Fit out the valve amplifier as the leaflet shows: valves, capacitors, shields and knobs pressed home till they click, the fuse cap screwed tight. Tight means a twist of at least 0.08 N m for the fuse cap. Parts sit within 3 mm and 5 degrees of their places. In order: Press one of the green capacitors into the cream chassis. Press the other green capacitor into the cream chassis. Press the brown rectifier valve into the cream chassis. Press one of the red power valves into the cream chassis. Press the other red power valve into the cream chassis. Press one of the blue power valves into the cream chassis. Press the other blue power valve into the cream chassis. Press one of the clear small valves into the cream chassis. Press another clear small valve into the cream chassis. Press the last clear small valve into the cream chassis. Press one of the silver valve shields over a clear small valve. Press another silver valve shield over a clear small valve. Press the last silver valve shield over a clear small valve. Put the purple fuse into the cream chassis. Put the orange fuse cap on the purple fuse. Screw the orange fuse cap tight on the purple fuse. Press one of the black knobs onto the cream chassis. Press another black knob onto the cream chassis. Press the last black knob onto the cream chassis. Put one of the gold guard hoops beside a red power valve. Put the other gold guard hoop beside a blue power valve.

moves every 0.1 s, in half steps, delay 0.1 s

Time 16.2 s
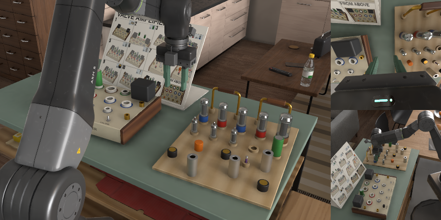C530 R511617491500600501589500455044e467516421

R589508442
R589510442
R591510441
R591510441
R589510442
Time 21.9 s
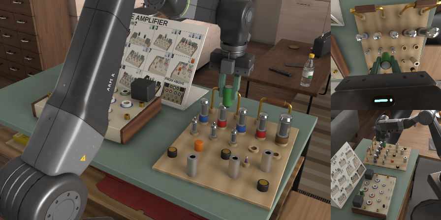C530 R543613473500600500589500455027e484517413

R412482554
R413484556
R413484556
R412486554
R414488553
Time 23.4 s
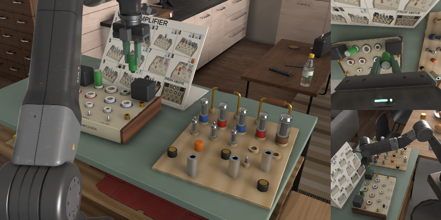C530 R472608519500600499589500455027e452523432

R466544520
R484540510
R494530501
R500514498
hold
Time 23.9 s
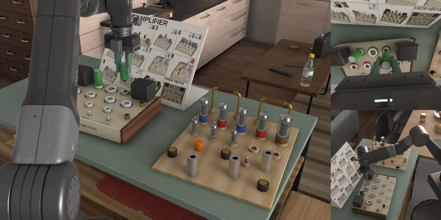C530 R466618523500600500589500455027e448528438

hold
hold
hold
R501498498
R503498497
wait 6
R500516498
R500534498
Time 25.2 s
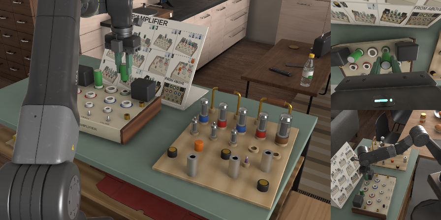C530 R466618523500600500589500455027e449528438

R500542498
R500540498501500498500
R500534498
R500526498
R501526498
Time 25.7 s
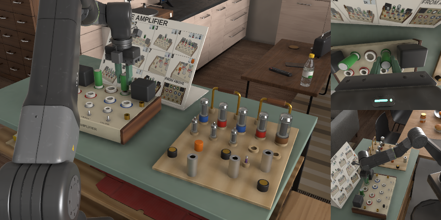C530 R466628523501600500589499455027e448531440

R501530498
R502528500
hold
hold
R501510498
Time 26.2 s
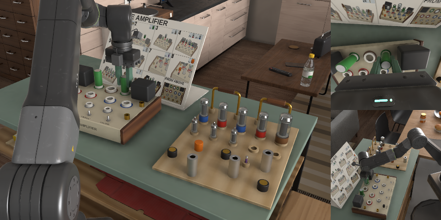C530 R466629523500600500589500455027e448532441

R501502498500500500517
R501500498
hold
hold
hold
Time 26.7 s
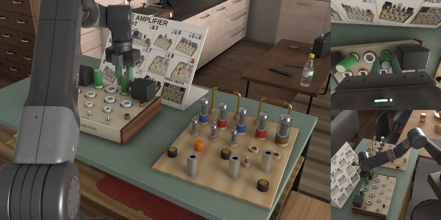C530 R466629523500600500589500455037e448532441

hold
R500494498
R500478498
R503458497
R511436493
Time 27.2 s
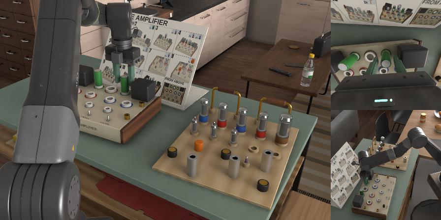C530 R466626523500600500589500455044e448531440

R522424489
R536434479
R551452473498500500506
R572474464
R585492459500500500500
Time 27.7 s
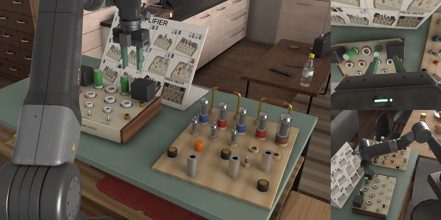C530 R476610519500600500589500455044e452524434

R592502455
R594502453
R596504453
R596504453
R594502453
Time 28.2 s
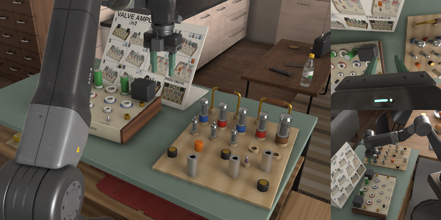C530 R501611506500600500589500455050e463521428

R594502453
R596502453
R596504453
R594504453
R594504455
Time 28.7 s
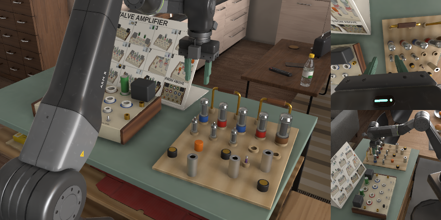C530 R528612494500600500589500455050e476521424

R594502453
R594504453
R592504454
R592506454
R594508453
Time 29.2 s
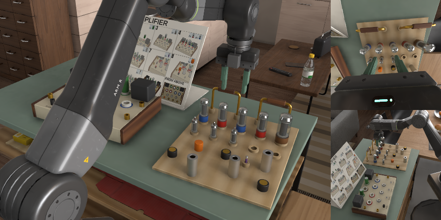C530 R554614481500600500589500455050e489524421

R594506453
R590508454
R586510455
R575512462
R562514469
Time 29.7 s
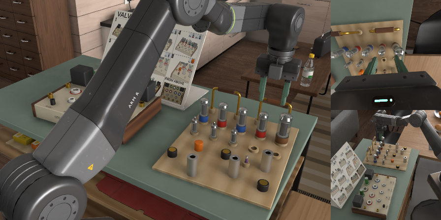C530 R579617469500600500589500455050e504532419

R542514478
R523512486500500500500
R508506492
hold
hold
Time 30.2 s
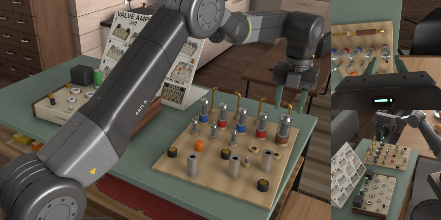C530 R588620465500600500589500455050e511538418

R498498499
hold
hold
R496498499
hold
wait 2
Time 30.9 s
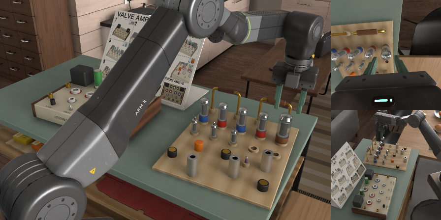C530 R587620465500600500589500455050e511538418

R500518498
R500538498
R500552498
R500554498
R500546498
R497530497
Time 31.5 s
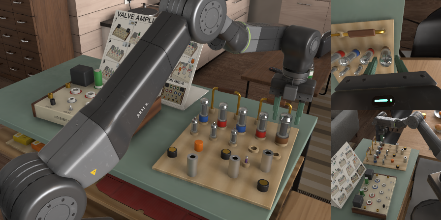C530 R587631465500600500589500455050e513541420

R498514499
R498502499
hold
R500498498502502500460
R500498498500502500460
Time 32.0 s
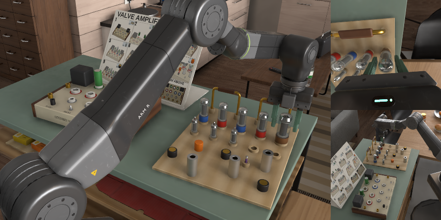C530 R587635465500600500589500455050e514543420

R498498499500500500460
R498498499500498500460
R498498499500500500490
R498498499500500500490
R498498499500500500490
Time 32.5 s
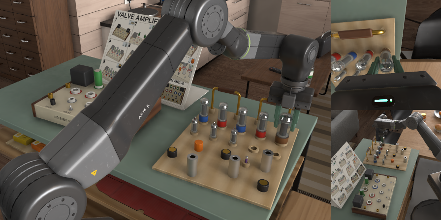C530 R587635465500600500589500455036e514543420

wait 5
R500478498
R498452499
R494424499
R488408501
R479402507
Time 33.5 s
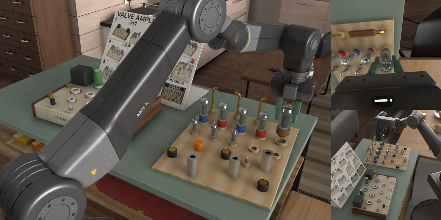C530 R587624466500600500589500454036e510538418

R468410512
R453430519
R441450526
R423470533
R410484538
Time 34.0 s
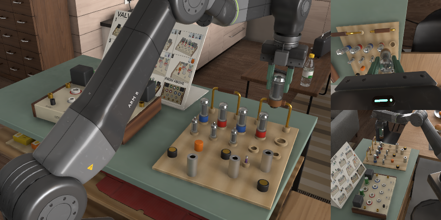C530 R577605470500600500589500454036e503530417

R403488543
R400490544
R400490544
R400490544
R400490544
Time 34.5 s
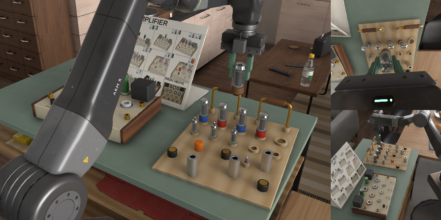C530 R551603483500600500589500454036e487522419

R399490542
R400488544
R400490544
R400490544
R400490544
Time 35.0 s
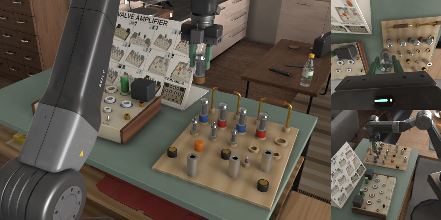C530 R524600496500600500589500454036e474518421

R400490544
R400490544
R400492544
R401492544502500500500
R401492544
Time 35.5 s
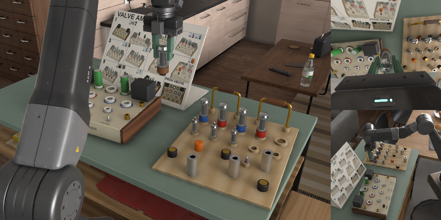C530 R496598509500600500589500454036e461518425

R401492544
R401500544
R401506544
R407516543
R418528536
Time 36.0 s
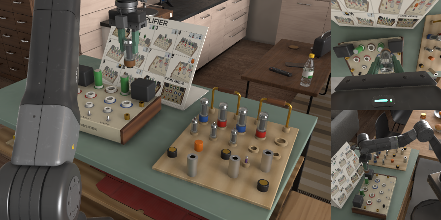C530 R469598522501600500589500454036e449523432

R439540527
R457546518
R478542509
R492530502
R500516498
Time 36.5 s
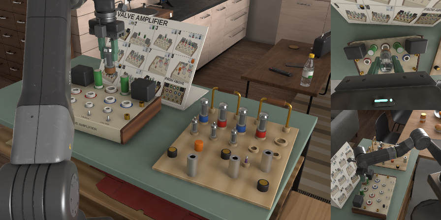C530 R453609529500600500589500454036e442530439

hold
hold
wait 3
R504498499
hold
hold
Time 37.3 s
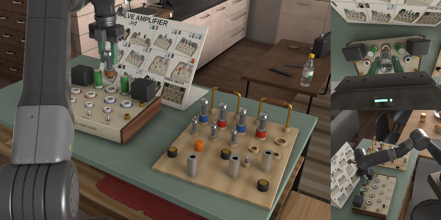C530 R453611529500600500589500454036e442530439

R501498498
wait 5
R499518496
R499536494
R499546496
R501544496
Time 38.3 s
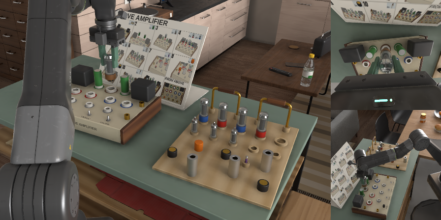C530 R453615529500600500589500454036e442531440

R501538498
R501530498
R500522498
R501522498
R501524498
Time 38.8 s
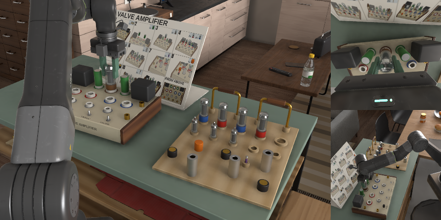C530 R453623529500600501589500454036e442533442

R501522498498500500500
hold
hold
R501510496
R501500496498500500515
R501498496
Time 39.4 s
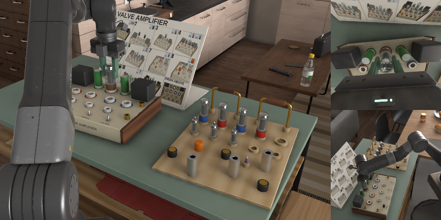C530 R453624529500600500589500454036e442533442

hold
hold
hold
hold
R501496498
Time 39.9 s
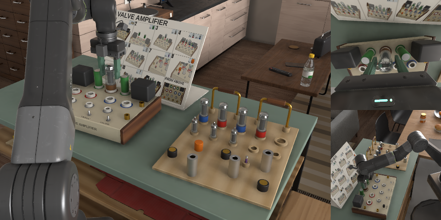C530 R453623528500600500589500454051e442533442

R501480498
R501456498
R505430497
R513416493
R524418488
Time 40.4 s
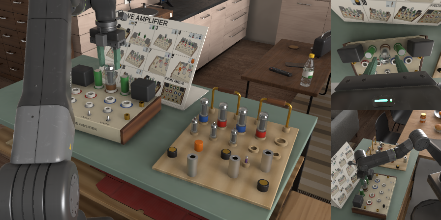C530 R454612528500600500589500454051e443530440

R533434484500500500494
R548462478
R563490471
R580508465
R589516460
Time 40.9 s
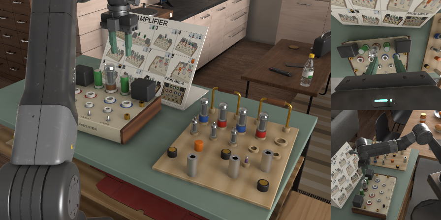C530 R467601522500600500589500455045e448524434

R593520457
R594518455
R594518455
R595518457
R595518457
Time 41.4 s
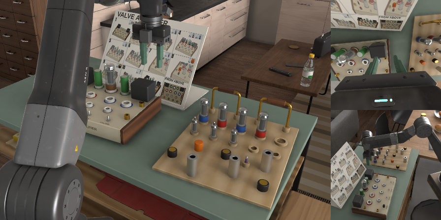C530 R493607511500600500589500454045e459521429

R595520457
R595520457
R592520455
R593520457
R593522457
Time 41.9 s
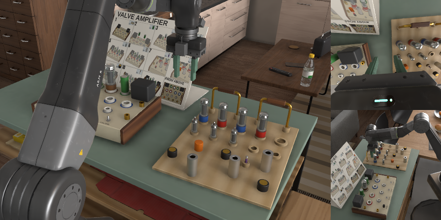C530 R519612499500600500589500455045e471521426

R591526458500500500500
R587526459
R574524464
R559524472
R539522481
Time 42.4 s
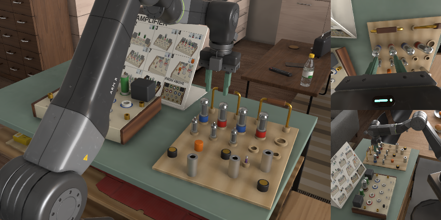C530 R542620489499600500589501455045e484525425

R522518487
R509510494
hold
hold
hold
hold
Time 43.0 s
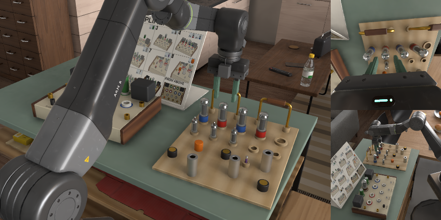C530 R546623487500600500589500455045e488528425

hold
R495498497
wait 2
R498498499
hold
R498500499
R498516499
R498536499
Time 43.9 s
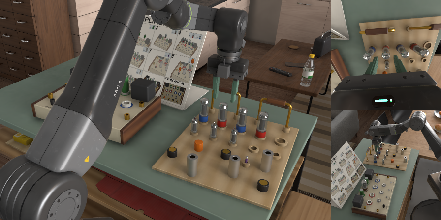C530 R546624487500600500589500455045e488527425

R500548498
R500552498
R500544498
R498530499
R498514499
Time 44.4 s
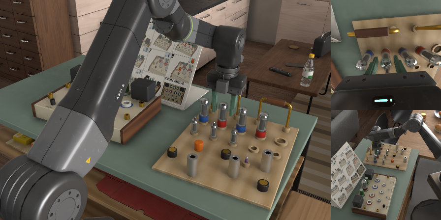C530 R546636487500600500589500455045e490532429

hold
hold
R500498498502500500460
R500498498502500500460
R498498499500500500460
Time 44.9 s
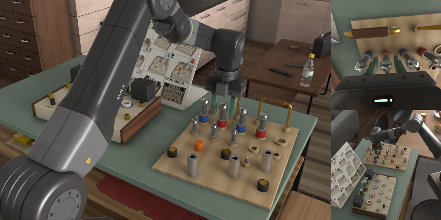C530 R546638487500600500589500454045e491532429

R498498499
R498498499500500500472
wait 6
R500478498
R498456499
R493432497
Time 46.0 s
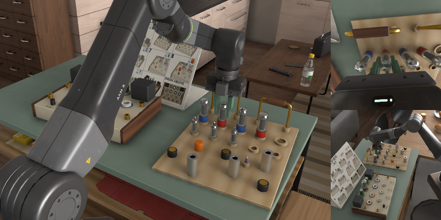C530 R546635487500600500589500454028e490531428

R487418499
R479410499
R471416501
R461426501
R449436502
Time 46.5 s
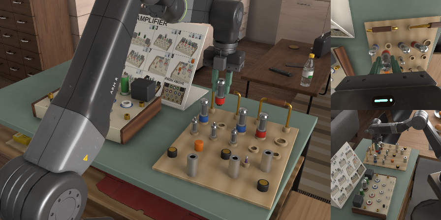C530 R542615488500600500589500455028e484523423

R435446505
R426458507
R416472510
R408484512
R402492513
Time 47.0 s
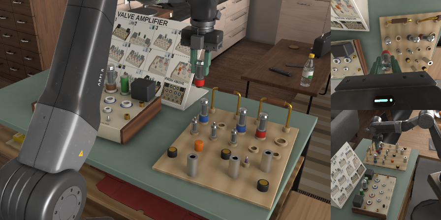C530 R521602490500600500589500455028e470514417

R399500516
R397504518
R396506523
R397506524
R399506526
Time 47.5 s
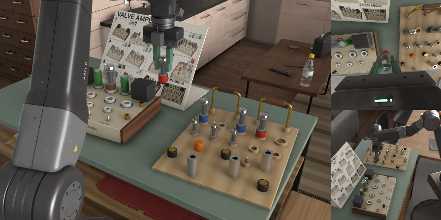C530 R496603495500600500589500454028e460512416

R402506527
R400506530
R401506532
R403506533
R404508535
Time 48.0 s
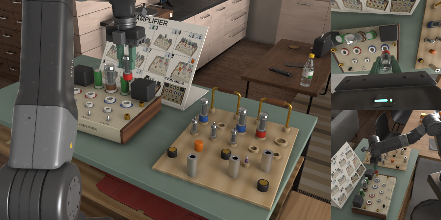C530 R468605504500600500589500454028e449513420

R404508537
R404508539
R407510541
R409512542
R414514543
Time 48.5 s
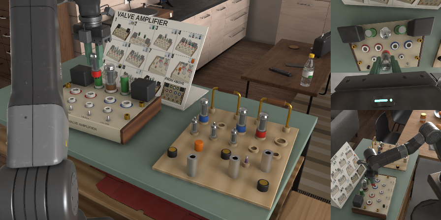C530 R442608515500600500589500454028e438519427

R427516538
R441516530
R461514519502500500500
R476514512
R491508504
